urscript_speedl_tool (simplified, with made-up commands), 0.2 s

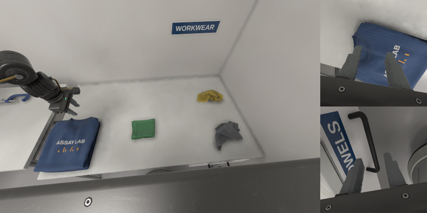R 422 857 61, -6 82 57, 7 57 -82, 34. L -443 509 337, -1 99 14, 9 14 -99, 40. Base. Head -5 55. Camera 1570, 0 82 57, 100 0 0

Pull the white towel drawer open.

right: speedl(in_tool([0.000, 0.001, 0.008, 0.00, 0.00, 0.00]), a=5)
right: rq_move(175)
left: speedl(in_tool([0.000, 0.000, 0.000, 0.00, 0.00, 0.00]), a=5)
left: rq_move(162)
set_base([0.000, 0.000, 0.00])
set_head([0.00, 0.00])
